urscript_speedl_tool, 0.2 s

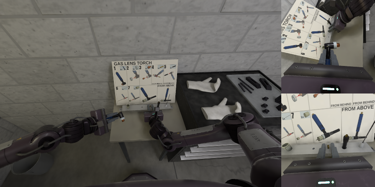R 66 617 423, -10 34 94, 99 0 10, 18. L -132 516 295, 57 54 62, 19 64 -74, 13. Base. Camera 651, 0 75 66, 100 0 0

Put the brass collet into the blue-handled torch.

speedl(in_tool([0.002, 0.002, 0.001, 0.00, 0.00, 0.00]), a=5) # right
rq_move(255) # right
speedl(in_tool([0.000, 0.000, 0.000, 0.00, 0.00, 0.00]), a=5) # left
rq_move(254) # left
set_base([0.000, 0.000, 0.00])
